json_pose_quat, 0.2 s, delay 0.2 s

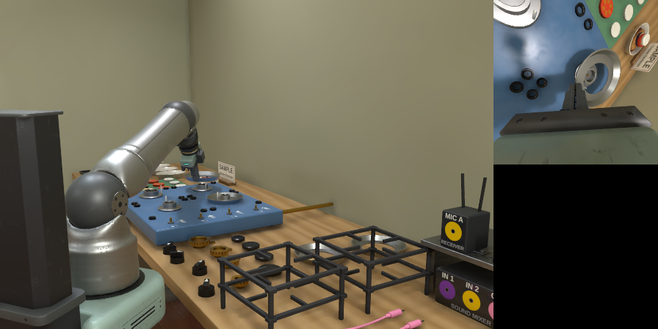R 827 214 970, 49 9 -87, 85 16 49, 2. Base. Camera -657 -598 1307, 91 38 -17, 38 -93 -1
{"arm": {"position": [0.827, 0.214, 0.970], "rotation": [0.163, 0.616, 0.745, 0.197], "gripper": 0.002}, "base": [0.000, 0.000, 0.000]}

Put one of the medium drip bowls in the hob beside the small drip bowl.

{"arm": {"position": [0.827, 0.215, 0.950], "rotation": [0.170, 0.614, 0.747, 0.192], "gripper": 0.000}}
